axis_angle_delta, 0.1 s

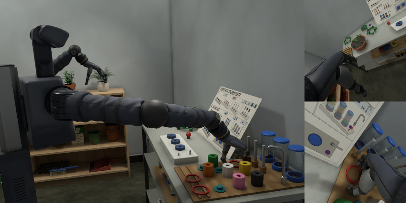R 661 -479 18, 0 0 -100, 87 -50 0, 42, tips 13 7 119, 15 84 118, 6 44 74, -10 40 66, -22 39 60. L 402 379 313, 0 0 -100, -98 18 0, 96, tips 15 12 123, 21 -106 124, 4 -106 125, -13 -107 122, -28 -104 102. Base. Camera -161 -1180 502, 51 83 -20, 84 -53 -5

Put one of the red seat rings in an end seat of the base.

right position: 0.1 0.0 -0.6; rotation: -0.34 -0.93 -0.16 0.1; gripper: 3.5; thumb: 0.2 0.6 -0.8; index: 0.0 -0.4 -0.8; middle: 0.0 0.0 0.0; ring: 0.0 0.0 0.0; little: 0.0 0.0 0.0
left position: 0.1 0.0 0.0
base: 0.0 0.0 0.0
